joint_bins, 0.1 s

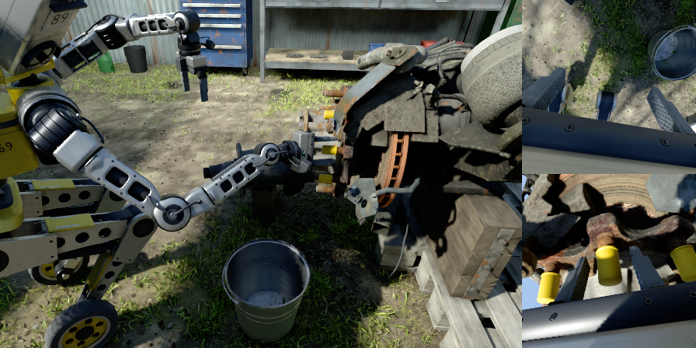R joints 33 33 -4 76 4 -30 100, 677 -475 631, 94 -30 -14, -21 -23 -95, 55. L joints 116 -5 -95 58 -65 97 -117, 461 -68 742, 0 0 -100, 0 -100 0, 110. Torso joints 26. Camera 5 -991 1096, 51 65 -56, 78 -62 0

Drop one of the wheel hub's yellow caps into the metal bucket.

128 127 129 128 126 127 128 127 128 128 128 128 128 128 128 255 128
